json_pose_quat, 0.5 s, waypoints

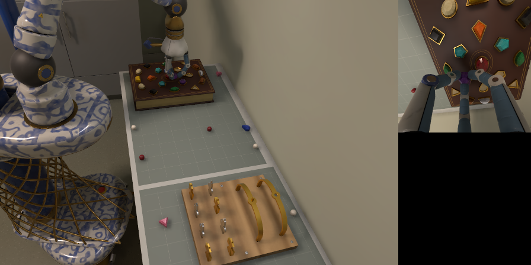R 423 230 99, 0 0 -100, 35 94 -1, 17, tips 0 -17 146, 14 8 147, -16 9 146. Base. Camera 545 -653 711, -1 70 -72, 99 8 7
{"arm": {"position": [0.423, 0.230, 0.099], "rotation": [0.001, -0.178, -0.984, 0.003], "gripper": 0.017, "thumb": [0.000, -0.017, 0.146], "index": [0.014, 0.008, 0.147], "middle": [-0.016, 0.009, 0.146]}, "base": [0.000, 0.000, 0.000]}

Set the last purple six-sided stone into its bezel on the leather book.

{"arm": {"position": [0.424, 0.322, 0.083], "rotation": [0.001, -0.195, -0.981, -0.001], "gripper": 0.002, "thumb": [0.000, -0.011, 0.144], "index": [0.007, 0.003, 0.143], "middle": [-0.009, 0.005, 0.143]}}
